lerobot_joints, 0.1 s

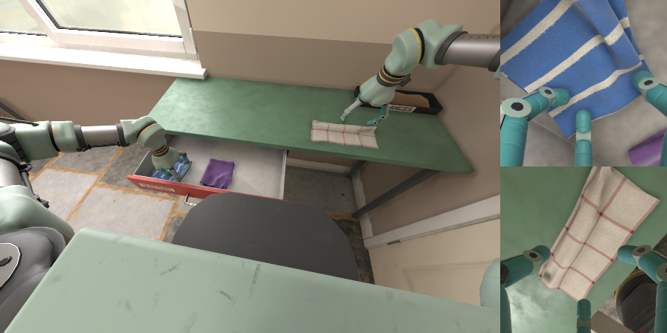R joints 112 34 -125 75 -95 76 13, 639 -281 850, 21 -1 -98, -98 0 -21, 83, tips 0 -49 147, 43 25 147, -43 25 147. L joints 78 67 -106 110 -127 79 5, 401 381 647, 0 0 -100, 95 -32 0, 54, tips 0 67 147, 22 -13 146, -11 -6 146. Torso joints 221. Base. Head 10 56. Camera 95 13 1244, 55 10 -83, 17 -98 0
{"right_j1.pos": 111.7, "right_j2.pos": 33.8, "right_j3.pos": -125.2, "right_j4.pos": 74.6, "right_j5.pos": -94.5, "right_j6.pos": 75.5, "right_j7.pos": 13.4, "right_grip.pos": 59, "right_thumb_x.pos": 0.0, "right_thumb_y.pos": -49.4, "right_thumb_z.pos": 147.1, "right_index_x.pos": 43.2, "right_index_y.pos": 25.1, "right_index_z.pos": 146.7, "right_middle_x.pos": -42.9, "right_middle_y.pos": 25.2, "right_middle_z.pos": 146.7, "left_j1.pos": 77.8, "left_j2.pos": 67.2, "left_j3.pos": -105.7, "left_j4.pos": 109.7, "left_j5.pos": -126.9, "left_j6.pos": 78.5, "left_j7.pos": 5.3, "left_grip.pos": 38, "left_thumb_x.pos": 0.0, "left_thumb_y.pos": 67.1, "left_thumb_z.pos": 146.7, "left_index_x.pos": 22.4, "left_index_y.pos": -13.1, "left_index_z.pos": 146.2, "left_middle_x.pos": -10.8, "left_middle_y.pos": -6.4, "left_middle_z.pos": 146.1, "t1.pos": 220.8, "forward.pos": 0.0, "left.pos": 0.0, "turn_left.pos": 0.0, "pan.pos": 10.0, "tilt.pos": 56.0}

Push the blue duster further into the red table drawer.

{"right_j1.pos": 110.7, "right_j2.pos": 32.9, "right_j3.pos": -125.1, "right_j4.pos": 72.8, "right_j5.pos": -94.0, "right_j6.pos": 75.8, "right_j7.pos": 12.2, "right_grip.pos": 49, "right_thumb_x.pos": 0.0, "right_thumb_y.pos": -46.4, "right_thumb_z.pos": 147.1, "right_index_x.pos": 40.2, "right_index_y.pos": 23.1, "right_index_z.pos": 146.7, "right_middle_x.pos": -39.9, "right_middle_y.pos": 23.2, "right_middle_z.pos": 146.7, "left_j1.pos": 80.6, "left_j2.pos": 68.8, "left_j3.pos": -104.6, "left_j4.pos": 111.5, "left_j5.pos": -125.5, "left_j6.pos": 81.1, "left_j7.pos": 3.5, "left_grip.pos": 38, "left_thumb_x.pos": 0.0, "left_thumb_y.pos": 47.1, "left_thumb_z.pos": 146.7, "left_index_x.pos": 25.4, "left_index_y.pos": -14.0, "left_index_z.pos": 146.2, "left_middle_x.pos": -24.4, "left_middle_y.pos": -14.5, "left_middle_z.pos": 146.2, "t1.pos": 220.7, "forward.pos": -0.2, "left.pos": 0.0, "turn_left.pos": 0.0, "pan.pos": 10.0, "tilt.pos": 56.0}
